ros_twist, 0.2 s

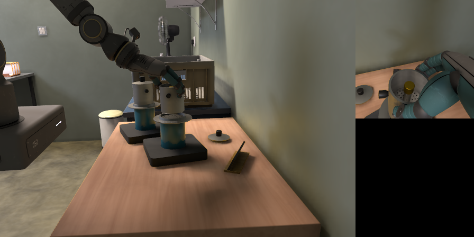R 488 20 164, 45 39 -80, 66 -75 1, 52, tips 13 8 104, 17 72 105, 3 72 105. Base. Camera 457 -654 282, 7 96 -27, 100 -8 -3

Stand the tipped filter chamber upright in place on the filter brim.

twist: {linear: {x: 0.000, y: 0.000, z: 0.000}, angular: {x: -0.01, y: 0.01, z: 0.06}}
gripper: {position: 0.037}
thumb: {thumb_x: 0.000, thumb_y: 0.000, thumb_z: 0.000}
index: {index_x: 0.000, index_y: 0.000, index_z: 0.000}
middle: {middle_x: 0.000, middle_y: 0.000, middle_z: 0.000}
cmd_vel: {linear: {x: 0.000, y: 0.000}, angular: {z: 0.00}}
